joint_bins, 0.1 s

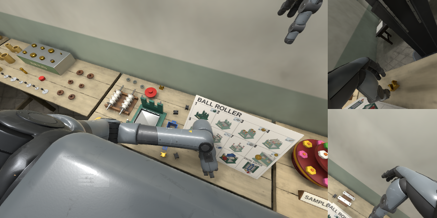R joints 91 74 -53 105 -98 90 -128, 521 -123 1378, 1 0 -100, 100 0 1, 96, tips 17 -13 122, 29 106 123, 6 107 125, -18 107 121. L joints 22 17 -69 103 59 -71 -87, 271 -129 861, 15 -26 -95, 88 47 1, 37, tips 17 -21 123, 26 -73 125, 6 -74 125, -13 -40 67. Torso joints 811. Base. Head 22 60. Camera 112 24 1548, 46 18 -87, 37 -93 0

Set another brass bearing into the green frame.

128 128 128 128 128 128 128 255 128 128 128 128 128 128 128 128 128 128 128 128 129 127 127 124 130 129 124 98 128 128 128 128 128 128 128 128 128 128 128 128 128 128 128 128 128 128
